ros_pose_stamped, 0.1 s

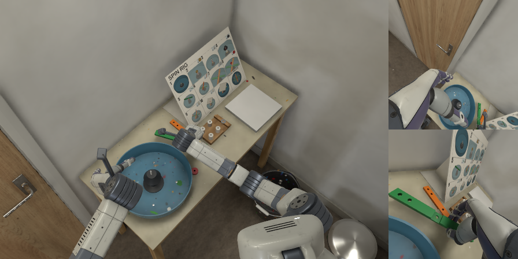R 635 -333 78, 2 0 -100, 36 -93 1, 19, tips 15 29 124, 24 63 126, 7 63 125, -10 41 57, -21 40 52. L 577 52 492, 38 -68 -63, -56 -71 42, 96, tips 15 12 123, 21 -106 124, 4 -106 125, -13 -107 122, -28 -104 102. Camera 88 241 1470, 35 -39 -85, -74 -67 0
right_pose: {position: {x: 0.6350, y: -0.3334, z: 0.0784}, orientation: {x: 0.983, y: 0.186, z: 0.009, w: 0.003}}
right_gripper: {position: 0.0185}
right_thumb: {thumb_x: 0.0149, thumb_y: 0.0294, thumb_z: 0.1237}
right_index: {index_x: 0.0235, index_y: 0.0628, index_z: 0.1256}
right_middle: {middle_x: 0.0067, middle_y: 0.0631, middle_z: 0.1247}
right_ring: {ring_x: -0.0096, ring_y: 0.0410, ring_z: 0.0570}
right_little: {little_x: -0.0215, little_y: 0.0405, little_z: 0.0517}
left_pose: {position: {x: 0.5772, y: 0.0515, z: 0.4925}, orientation: {x: 0.877, y: -0.214, z: 0.294, w: 0.313}}
left_gripper: {position: 0.0960}
left_thumb: {thumb_x: 0.0150, thumb_y: 0.0120, thumb_z: 0.1231}
left_index: {index_x: 0.0211, index_y: -0.1056, index_z: 0.1242}
left_middle: {middle_x: 0.0040, middle_y: -0.1062, middle_z: 0.1253}
left_ring: {ring_x: -0.0126, ring_y: -0.1069, ring_z: 0.1215}
left_little: {little_x: -0.0282, little_y: -0.1044, little_z: 0.1022}

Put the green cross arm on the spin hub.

right_pose: {position: {x: 0.6414, y: -0.3284, z: 0.0987}, orientation: {x: 0.964, y: 0.267, z: 0.012, w: -0.001}}
right_gripper: {position: 0.0035}
right_thumb: {thumb_x: 0.0170, thumb_y: 0.0528, thumb_z: 0.1154}
right_index: {index_x: 0.0217, index_y: 0.0504, index_z: 0.1216}
right_middle: {middle_x: 0.0060, middle_y: 0.0530, middle_z: 0.1207}
right_ring: {ring_x: -0.0097, ring_y: 0.0415, ring_z: 0.0560}
right_little: {little_x: -0.0214, little_y: 0.0413, little_z: 0.0509}
left_pose: {position: {x: 0.5769, y: 0.0518, z: 0.4925}, orientation: {x: 0.877, y: -0.214, z: 0.294, w: 0.313}}
